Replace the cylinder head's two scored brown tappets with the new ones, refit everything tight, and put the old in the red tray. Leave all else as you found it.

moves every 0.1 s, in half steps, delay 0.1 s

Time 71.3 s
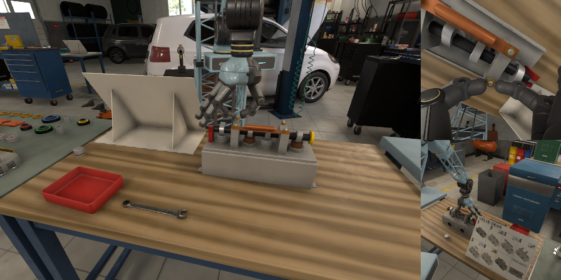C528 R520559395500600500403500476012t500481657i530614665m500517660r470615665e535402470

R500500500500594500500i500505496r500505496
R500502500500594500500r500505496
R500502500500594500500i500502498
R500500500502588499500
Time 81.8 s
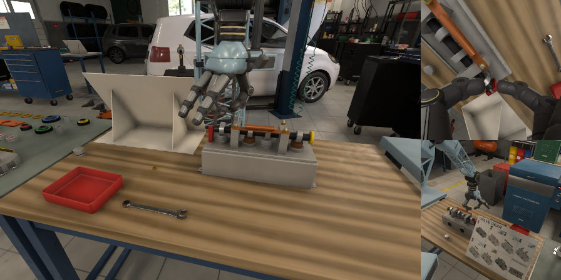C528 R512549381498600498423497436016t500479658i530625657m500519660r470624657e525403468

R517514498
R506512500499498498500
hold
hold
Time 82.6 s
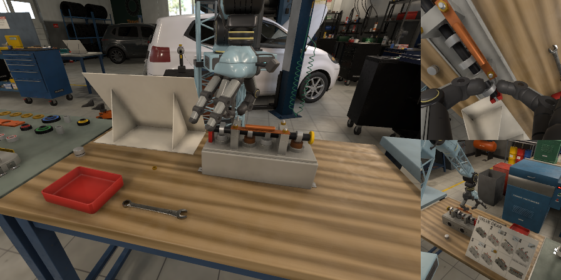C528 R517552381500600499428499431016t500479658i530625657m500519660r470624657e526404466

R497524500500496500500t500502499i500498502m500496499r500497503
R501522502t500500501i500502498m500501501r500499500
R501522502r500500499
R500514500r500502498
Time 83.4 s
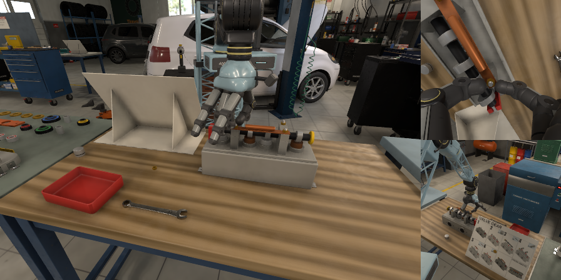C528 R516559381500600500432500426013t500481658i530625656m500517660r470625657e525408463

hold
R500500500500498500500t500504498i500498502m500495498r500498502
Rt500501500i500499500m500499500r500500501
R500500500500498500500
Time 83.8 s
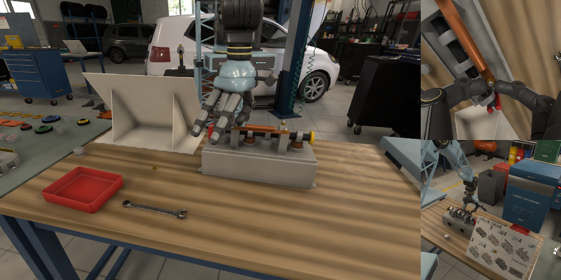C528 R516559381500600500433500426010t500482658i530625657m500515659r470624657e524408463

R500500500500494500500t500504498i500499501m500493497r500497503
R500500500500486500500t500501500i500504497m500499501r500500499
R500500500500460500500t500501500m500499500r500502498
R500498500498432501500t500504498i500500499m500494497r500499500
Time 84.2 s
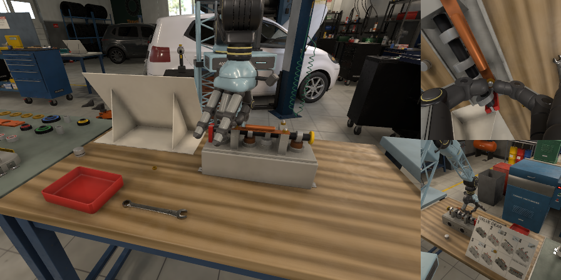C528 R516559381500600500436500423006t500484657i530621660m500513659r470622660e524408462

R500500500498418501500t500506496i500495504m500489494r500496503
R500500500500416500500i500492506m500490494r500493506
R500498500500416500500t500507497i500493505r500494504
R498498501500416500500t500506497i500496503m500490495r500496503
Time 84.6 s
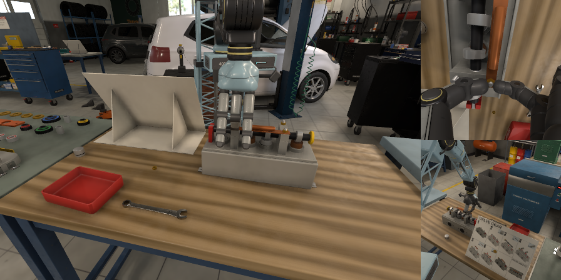C528 R516559381500600500484500401006t500484657i530614666m500514660r470614666e517408463

R498498501498416501500i500499500m500491496r500496503
R500500500500416500500t500505497i500501499m500492496r500494504
R500500500500416500500t500504497i500501499r500497502
R500500500500420500500t500504498m500493497
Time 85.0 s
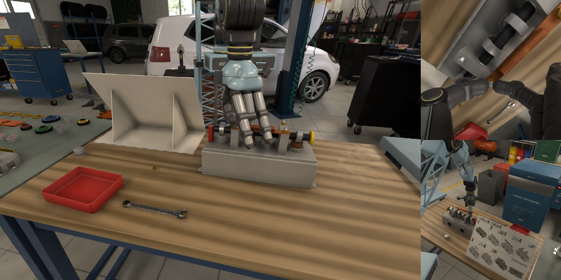C528 R516559381500600500550500414006t500484658i530604673m500513660r470607671e509408463

R498500501500448500500m500494497r500499500
Rt500503498r500499500
R500500500m500495497r500498501
Rr500496502
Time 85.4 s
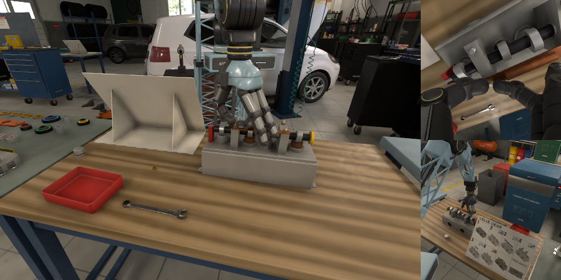C528 R516559381500600500574500433006t500485658i530603673m500514660r470606671e504409463

Rt500502499i500504497m500496499r500497502
Rt500501500i500502499m500499500r500499500
R500498500500502500500t500499500i500501500m500501500r500503499
R500498500500508500500
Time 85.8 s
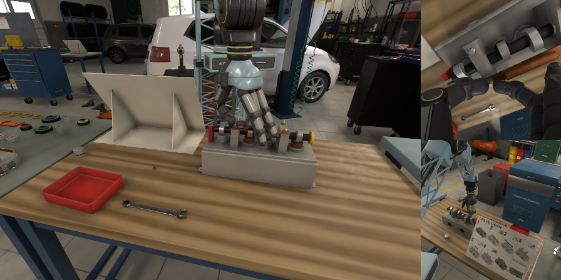C528 R516559381500600500574500433006t500484658i530603674m500514660r470603673e504409463

R500498500500518500500t500498500m500501500
R500500500500546500500t500497500i500508495m500503500r500505496
R500500500500576500500t500497500i500513491r500506496
R501500502500592500500i500515489r500515489
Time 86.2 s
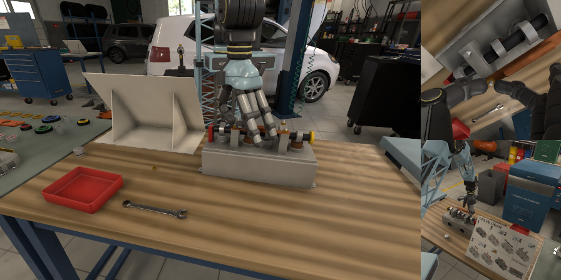C528 R516559381500600500556500417010t500482658i530608671m500516660r470607671e506408463

R501500502500594500500i500510492
R498500501500594500500i500509493r500508493
R500500500502594499500i500509493r500505496
R500500500502594499500i500505496r500505496
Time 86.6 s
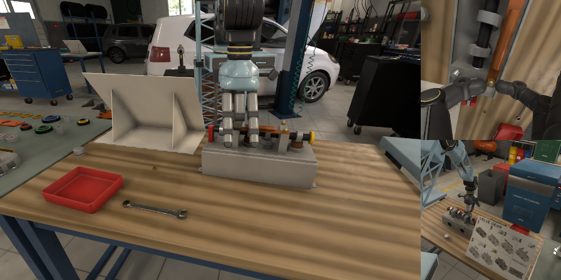C528 R516559381500600500492500400013t500481658i530619662m500517660r470617663e515407463

R500500500500594500500i500503497r500508493
R500500500500594500500i500502498r500505496e540500500
R500500500500594500500r500503497
R497502500500594500500
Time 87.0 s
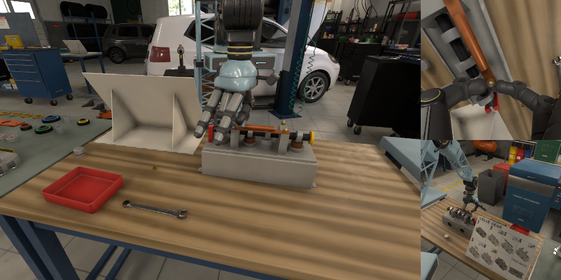C528 R516559381500600500431500427013t500481658i530624658m500517660r470623658e524408463

R500502500500588500500
R501502502500556500500
hold
R499500498500502500500
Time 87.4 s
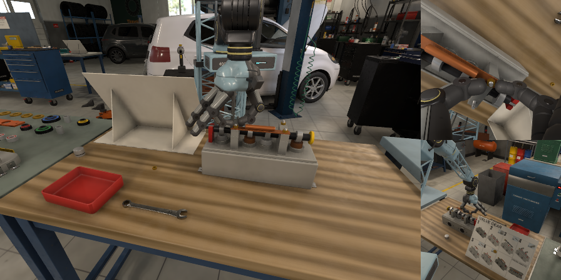C528 R516559381500600500405500470013t500481658i530624657m500517660r470624657e532408462

hold
R500500500t500502500m500498500
Rt500501500m500499500
Rt500503499i500498502m500495498r500498502
R500500500501498502500t500507496i500494505m500488493r500493506
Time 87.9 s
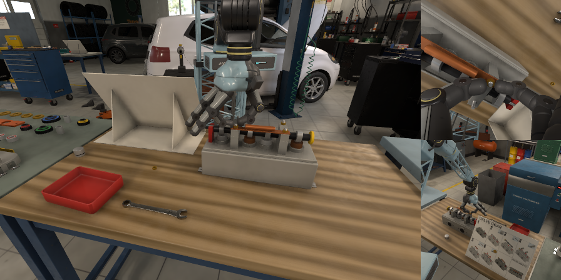C528 R516559381500600500405500470011t500482658i530624657m500516660r470624657e532408462

Rt500512493i500493506m500482489r500493506
R500500500500494500500t500511494i500492506m500483490r500492506
R500500500500484500500t500509496i500492506m500486493r500492506
R500500500500454500500t500508496i500492506m500487493r500492506
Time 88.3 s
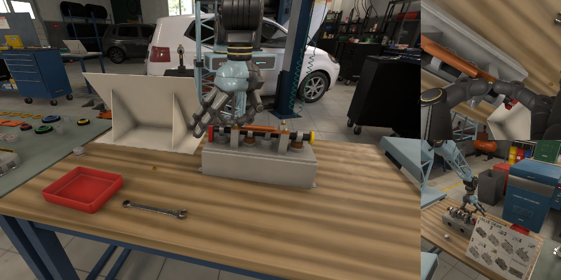C528 R516559381500600500406500467006t500484657i530616664m500513659r470616664e532409462

R500500500500426500500i500492505m500488493r500492505
R500500500500408500500t500506496i500492505m500489494r500492505
R500500500498404501500t500506497i500492505m500490495r500492505
R501500502498404501500t500505497i500492505m500491495r500492505
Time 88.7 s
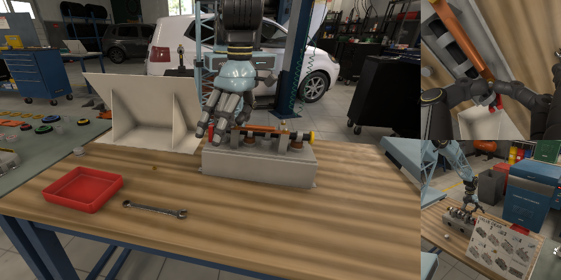C528 R516559381499600500436500423006t500484657i530606670m500513659r470606671e526408462

R501500502500406500500i500493504
R500500500500406500500i500496502m500492496
R500500500500406500500t500504498
R501500502500406500500i500498500
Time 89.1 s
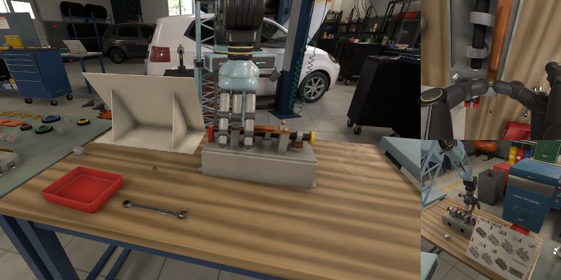C528 R516559381499600499498499400006t500484657i530599675m500513659r470600675e517407463

R500500500500406500500i500498501m500493496
R498500501500406500500i500497501
R498500501500412500500i500497501
R498500501500444500500t500505498m500492496e463506503
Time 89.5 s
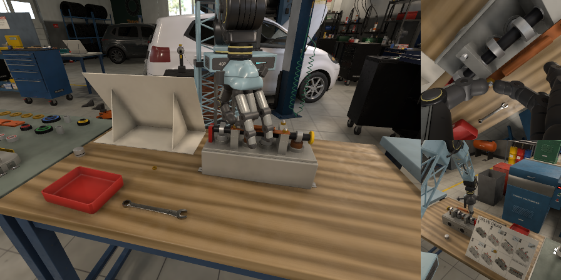C528 R516559381499600499561500421006t500484657i530596676m500513659r470599675e508408463

R500500500500478500500
hold
hold
R500500500t500503498m500494497
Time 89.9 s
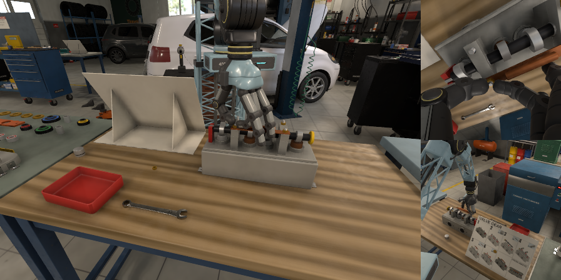C528 R516559381499600500574500433006t500484658i530594676m500513660r470599675e504409464

R498500501500502500500t500501499m500498499
R498500501500508500500t500499500m500501500
R500500500500518500500
R500500500499548498500t500498500m500501500
R501500502499576498500t500498500m500501500
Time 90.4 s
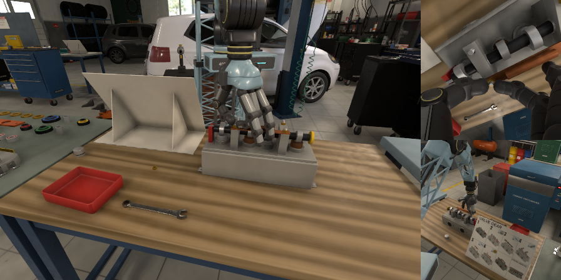C528 R516559381499600500570500428007t500484657i530594676m500515660r470599675e504409464

R500498500502592499500t500497500i500514493m500502500r500511493
R500498500502594499500i500518490m500502500r500514491
R500500500502594499500i500518489r500514491
R501500502500594500500i500514490r500513491
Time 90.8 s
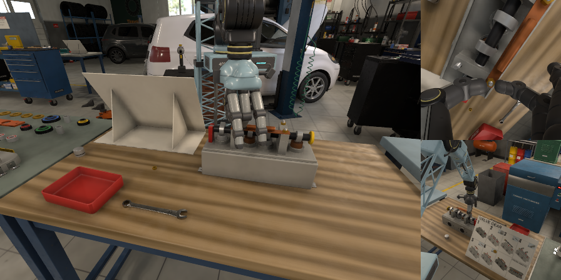C528 R516559381500600500517500402011t500481658i530605671m500516660r470607670e512408463

R500500500500594500500i500511492r500511492
R500500500500594500500i500508494r500508493
R500500500502594499500i500506495
R500500500502594499500r500504496
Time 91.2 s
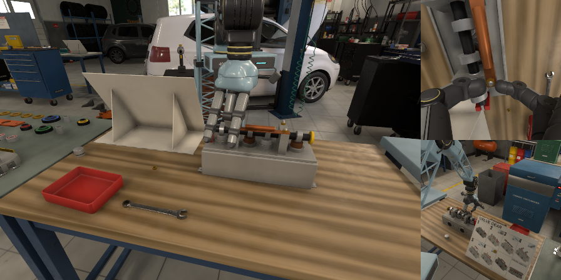C528 R516559381500600500452500412013t500481657i530621660m500517660r470621660e522408463

R500500500501594502500r500503497
R500502500501588502500i500501499
R502502499500556500500
Rr500503497
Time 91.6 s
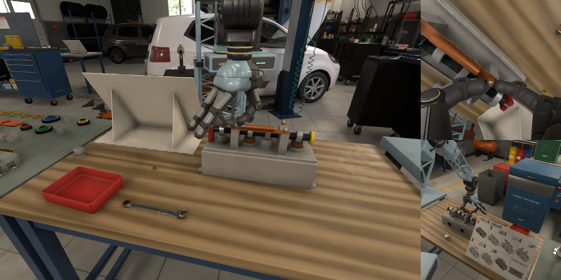C528 R516559381500600501408500461013t500481657i530624657m500517660r470620662e531408462

R497500500
Rt500500501r500503497
Rt500501500m500499500r500507494
Rt500504500m500496500r500507494
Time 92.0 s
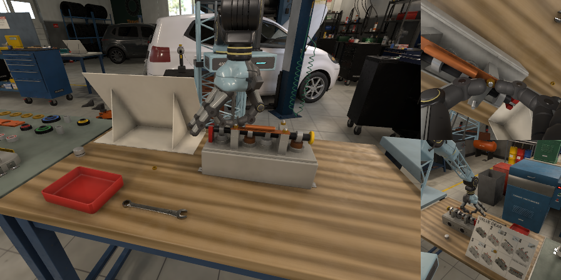C528 R516559381500600500405500470012t500481657i530624657m500517660r470618663e532409462

Rt500503499i500499502m500495498r500505495
Rt500507497i500496504m500488494r500498501
R500500500500498500500t500508495i500493506m500486492r500494505
R500500500500494500500t500507496i500492506m500488494r500492506
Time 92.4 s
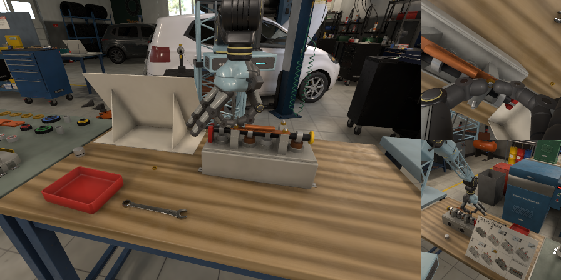C528 R516559381500600500405500469006t500484657i530623658m500513659r470622659e532409462

R500500500500484500500t500508496i500492506m500487493r500492506
R500500500500456500500i500492506r500492506
R500500500498424501500t500507496i500492505m500489494r500492505
R500500500498408501500t500506497i500492505r500492505
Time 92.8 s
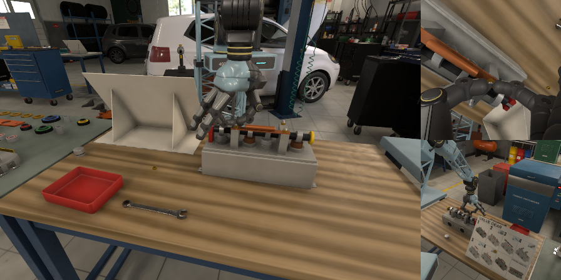C528 R516559381500600500410500456006t500484657i530613666m500513659r470613666e530409462

R500500500500406500500i500492505m500490495r500492505
R500500500500406500500t500505497i500492505m500491495r500492505
R500500500500404500500i500492505r500492504
R501500502498404501500i500493503m500492496r500494503
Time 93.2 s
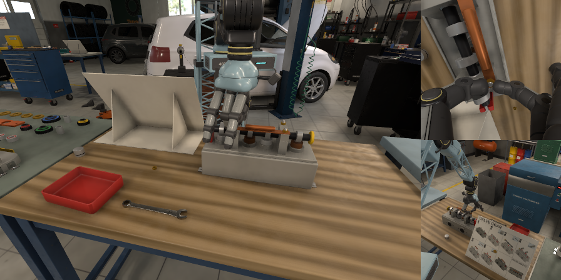C528 R516559381499600500457500410006t500484657i530603672m500513659r470603672e522408463

R498500501500406500500t500505498i500496502r500496502e447500503
R498498501500406500500i500497501r500496502
R498500501500406500500t500504498i500498501
R498500501500406500500m500493496
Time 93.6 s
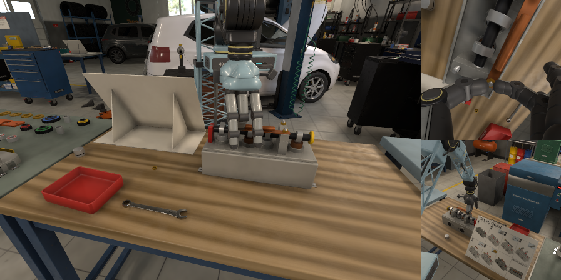C528 R516559381499600500524500403006t500484658i530597676m500513660r470597676e512408463

R500500500500412500500
R500500500500444500500t500503498i500499500
R500500500499478498500m500494497
hold
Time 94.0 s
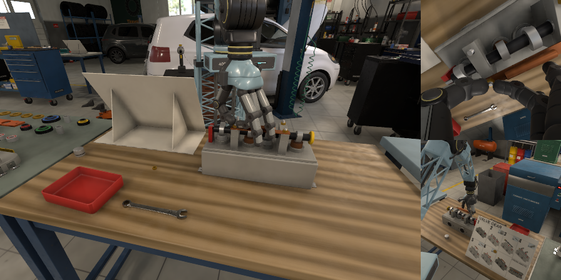C528 R516559381499600500571500430006t500484658i530595676m500513660r470595676e504409463

hold
Rm500495498
R498498501500504500500t500501499m500498499
R498498501500508500500t500499500m500501500
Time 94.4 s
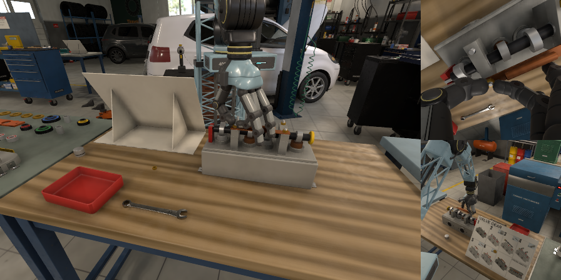C528 R516559381500600499574499433006t500484658i530594676m500513660r470595676e503409464

R500500500500518500500
R500500500500546500500m500501500
R500500500500576500500t500498500m500501500
R501500502502592499500t500497500i500514493m500502500r500515492
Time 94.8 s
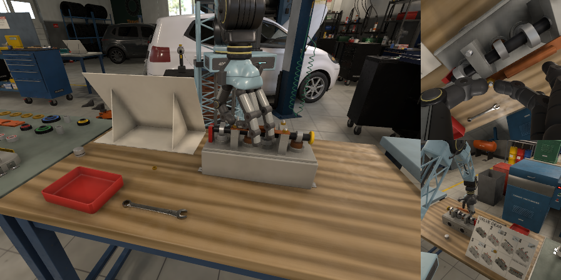C528 R516559381500600499562499422007t500484657i530594676m500514660r470595676e506408464

R501500502502594499500i500516491m500502500r500517491
R499500498500594500500i500516491r500516490
R500500500500594500500i500514491r500513491
R500500500502594499500i500512491r500512491
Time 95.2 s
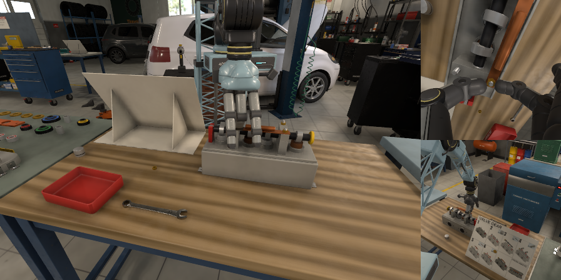C528 R516559381500600499509499400012t500481657i530607670m500516660r470609669e515407463

R500500500502594499500i500510492r500509492
R500500500501594502500t500500501r500505495
R500500500501594502500i500504497r500503497
R500500500500594500500e537504497
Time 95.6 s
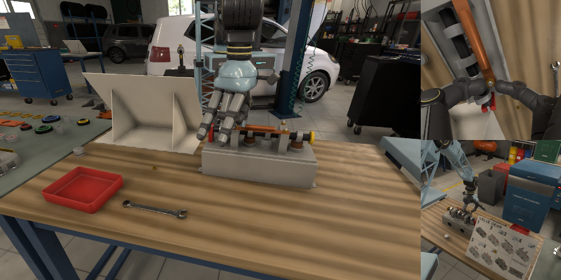C528 R516559381500600500438500422012t500481657i530623659m500517660r470620661e525408463

R500500500500588500500r500505496
R500500500500556500500r500505496
hold
R499500498500502500500
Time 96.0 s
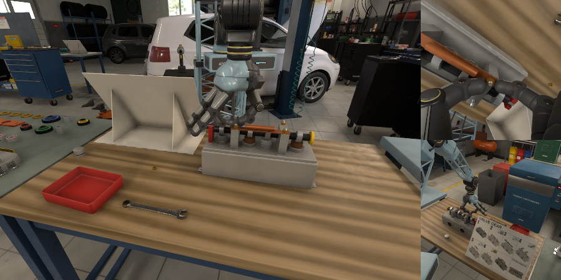C528 R516559381500600500406500467012t500481658i530625657m500517660r470622659e532408462

R497500500
hold
hold
R500500500t500504500m500497500
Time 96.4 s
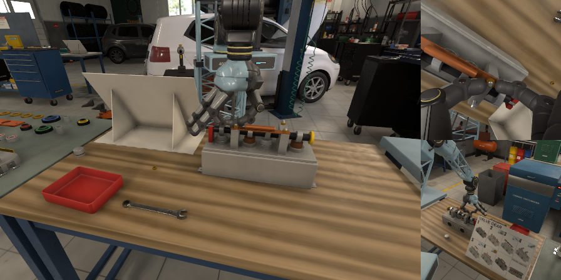C528 R516559381500600500405500470012t500481658i530624657m500517660r470623658e532409462

Rt500502499m500497499r500501499
R500500500500498500500t500506497i500497502m500491496r500498501
Rt500502500i500500499m500498500r500502498
R500500500500494500500t500502499i500500499m500496498r500502498
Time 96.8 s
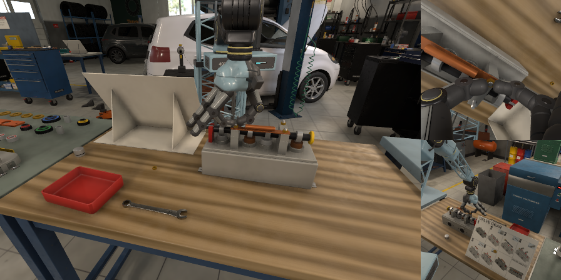C528 R516559381500600500405500469006t500484657i530622659m500513659r470620661e532409462

R500500500500484500500i500496503r500501499
R500500500500454500500t500504498i500496504m500494497r500498501
R500500500500424500500i500495504m500493497r500497502
R500500500498408501500i500493505r500498502
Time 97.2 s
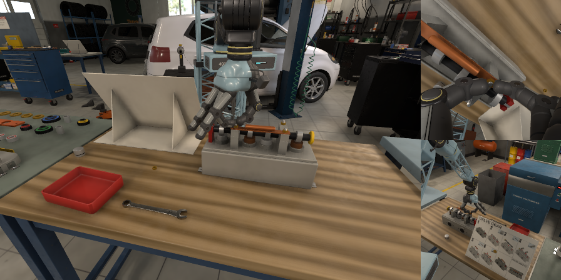C528 R516559381499600501414500449006t500484657i530620661m500513659r470616664e530408462

R500500500498406501500t500505497i500492506m500492496r500499501
R501500502500406500500t500506497i500492505m500491496r500499501
R501500502500406500500i500492505r500496503
R501500502500406500500i500492505r500496503
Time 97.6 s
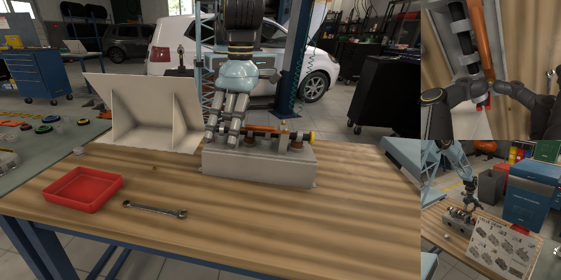C528 R516559381499600500465500406006t500484658i530610667m500513660r470613667e521408463

R501500502500406500500t500505497i500493504m500492496r500496502
R500500500500406500500t500504498i500493504
R498500501500406500500i500493504m500493497r500498501
R498500501500406500500t500503498i500494503m500494497r500494504
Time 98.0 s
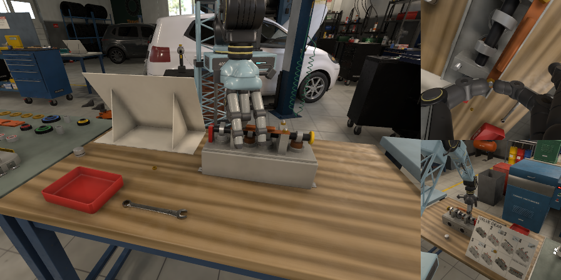C528 R516559381499600500523500403006t500484658i530603672m500513660r470608670e513408463

R498500501500412500500i500494503r500493504
R500500500500442500500r500495502
Ri500499501r500499500
Rr500498501
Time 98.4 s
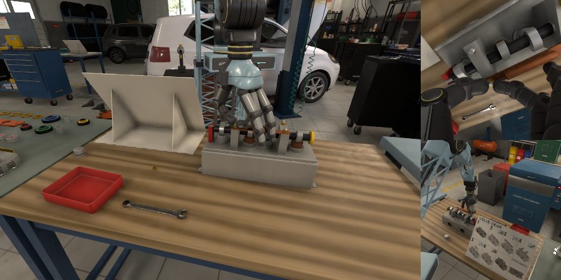C528 R516559381499600499574500433006t500484658i530595676m500513660r470601674e505409464

Ri500501500m500495497r500496502
Rt500502499m500496498r500497501
Rt500501500m500499500r500501499
R498500501500502500500t500499500i500499500m500501500r500503498
R498500501500508500500r500503499
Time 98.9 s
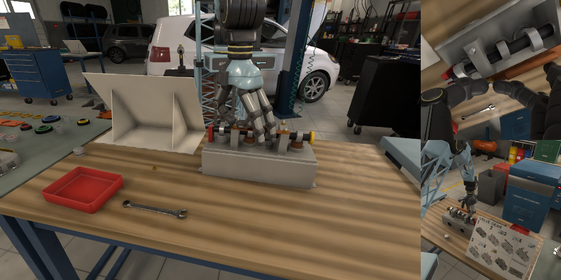C528 R516559381500600499574500433006t500484658i530597676m500513660r470599674e504409464

R500500500500518500500t500498500m500501500
R500500500500546500500t500498500m500501500
R500500500500576500500t500497500i500504498m500503500r500503498
R501500502500592500500t500498500i500512494r500509494
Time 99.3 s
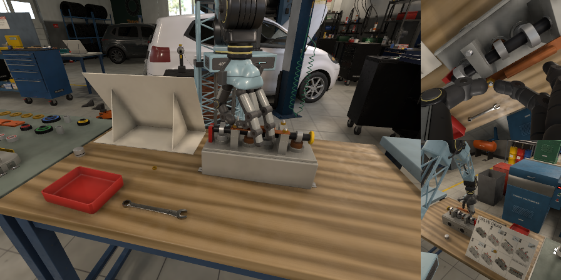C528 R516559381499600499562500422009t500483658i530595676m500515660r470602673e507408463

R501500502500594500500i500515492r500513491
R500500500502594499500i500516490r500514490e536498498
R500500500502594499500i500515489r500511492
R500500500500594500500i500513491r500508494
